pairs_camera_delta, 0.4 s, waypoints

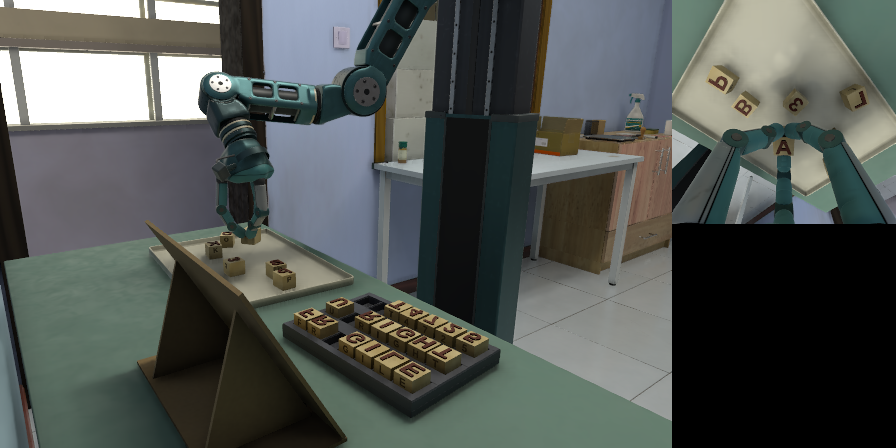R -159 10 899, -1 96 27, -72 -19 67, 21, tips 0 -9 152, 8 5 152, -32 19 154. Base. Camera 332, 1 -96 -27

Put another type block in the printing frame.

position x=+69 y=+36 z=-135 rotation rx=-0.2 ry=+15.9 rz=+4.0 grip=-15 thumb thumb_x=+0 thumb_y=+3 thumb_z=-2 index index_x=-4 index_y=-3 index_z=-3 middle middle_x=+14 middle_y=-8 middle_z=-4 | base forward=+0 left=+0 turn_left=+0.0
